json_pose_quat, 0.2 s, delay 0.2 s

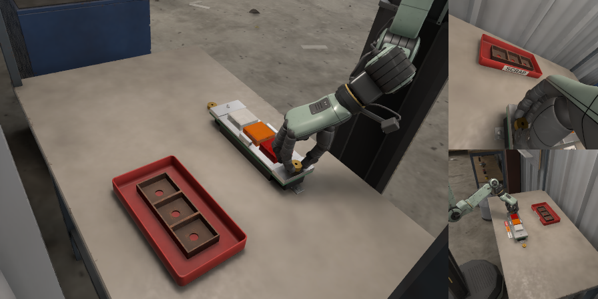R 487 -7 66, 1 0 -100, 67 -74 0, 15, tips 15 38 148, 31 70 149, 7 75 149, -13 51 67. Base. Camera 1071 213 597, -61 -44 -65, -65 75 10
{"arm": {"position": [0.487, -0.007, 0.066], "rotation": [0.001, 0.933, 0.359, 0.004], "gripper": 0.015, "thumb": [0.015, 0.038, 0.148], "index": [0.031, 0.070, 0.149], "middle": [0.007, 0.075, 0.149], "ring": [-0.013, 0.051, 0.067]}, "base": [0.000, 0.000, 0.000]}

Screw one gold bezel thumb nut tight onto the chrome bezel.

{"arm": {"position": [0.487, -0.008, 0.067], "rotation": [-0.001, 0.958, 0.287, 0.002], "gripper": 0.000, "thumb": [0.027, 0.065, 0.139], "index": [0.029, 0.061, 0.145], "middle": [0.007, 0.061, 0.143], "ring": [-0.013, 0.052, 0.067]}}
